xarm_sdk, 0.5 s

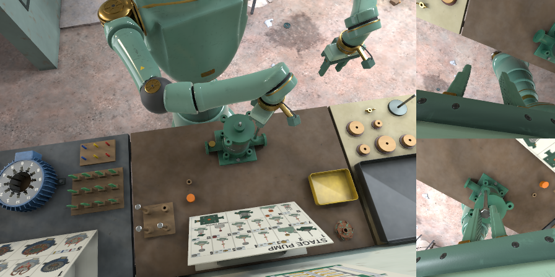R 473 44 340, 2 0 -100, 50 -87 1, 16. L 388 356 315, -1 0 -100, -12 -99 0, 52. Base. Camera 727 -230 1078, -34 13 -93, 40 92 -2
right.set_servo_cartesian([473.1, 44.0, 339.9, 179.3, -0.7, 29.8])
right.set_gripper_position(125)
left.set_servo_cartesian([388.2, 355.9, 314.9, -179.8, 0.4, -6.6])
left.set_gripper_position(401)
base.move(0.0, 0.0, 0.0)

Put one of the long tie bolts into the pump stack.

right.set_servo_cartesian([472.6, 43.7, 262.6, 179.3, -0.7, 29.9])
right.set_gripper_position(3)
left.set_servo_cartesian([388.3, 355.6, 314.8, -179.8, 0.4, -6.6])
base.move(0.2, -0.1, 0.0)
